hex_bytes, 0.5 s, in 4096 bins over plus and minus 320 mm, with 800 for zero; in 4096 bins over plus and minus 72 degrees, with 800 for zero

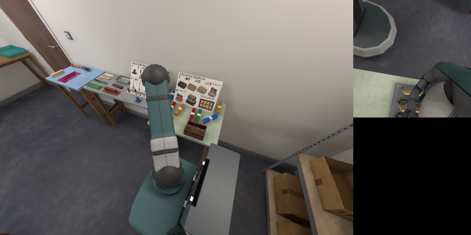R -77 748 616, 49 79 37, -66 61 -44, 0, tips 18 38 105, 19 55 107, 6 43 74. Base. Head -64 50. Camera 855, 0 77 64, 100 0 0

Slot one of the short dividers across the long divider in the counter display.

6E88C77DD7E6644582FFF7FF7F9808800812807800800800800800800800800
